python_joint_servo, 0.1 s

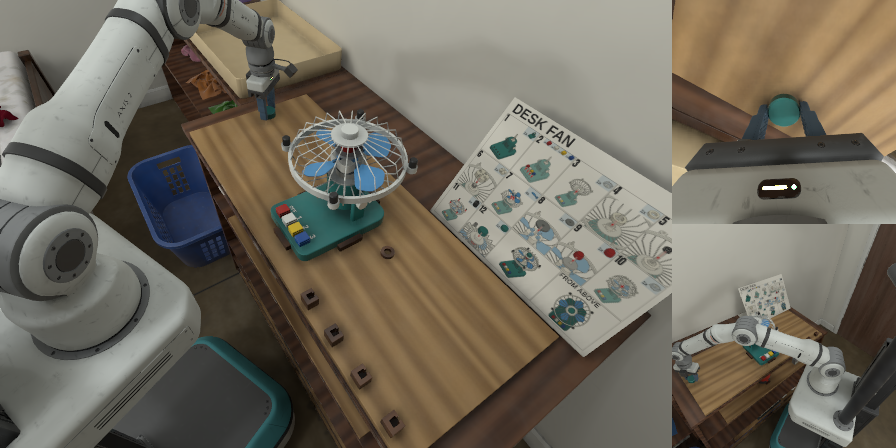R joints -20 65 60 0 55 93, 719 244 34, 0 0 -100, -95 -31 0, 45. Torso joints 535. Base. Camera 54 -438 674, 53 34 -78, 57 -82 3
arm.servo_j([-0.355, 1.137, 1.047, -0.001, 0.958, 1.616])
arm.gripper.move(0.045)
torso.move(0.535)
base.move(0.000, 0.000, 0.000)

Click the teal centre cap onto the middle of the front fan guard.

arm.servo_j([-0.355, 1.125, 1.051, -0.001, 0.966, 1.616])
arm.gripper.move(0.035)
base.move(0.000, 0.000, -0.001)
